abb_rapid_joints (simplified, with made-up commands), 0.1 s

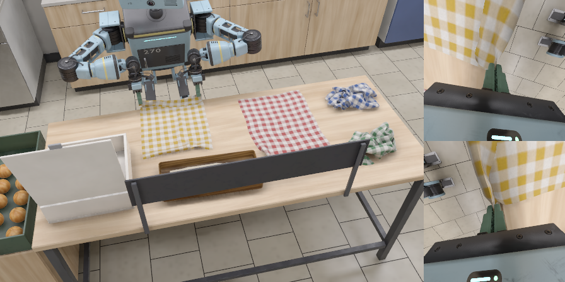R joints 116 45 -95 140 68 -88 6, 379 -157 31, 24 1 -97, 97 -1 24, 3. L joints 121 43 -100 138 69 -85 6, 389 154 32, 25 1 -97, -97 0 -25, 2. Torso joints 363. Base. Camera 2067 -54 1386, -69 11 -71, 19 98 -3
T_ROB_R: MoveAbsJ [115.9,45.2,-95.0,140.0,67.8,-88.1,6.0], v10, fine, tool0;
T_ROB_R: g_MoveTo 2.6;
T_ROB_L: MoveAbsJ [121.0,43.3,-100.0,138.0,69.0,-85.1,6.3], v10, fine, tool0;
T_ROB_L: g_MoveTo 2.4;
Set_torso [363.4];
Set_base [0.0,0.0,0.0];

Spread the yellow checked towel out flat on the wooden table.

T_ROB_R: MoveAbsJ [115.7,45.0,-95.2,140.3,67.0,-88.4,6.4], v20, fine, tool0;
T_ROB_R: g_MoveTo 0.0;
T_ROB_L: MoveAbsJ [120.7,43.1,-100.2,138.2,68.2,-85.2,6.7], v30, fine, tool0;
T_ROB_L: g_MoveTo 1.4;
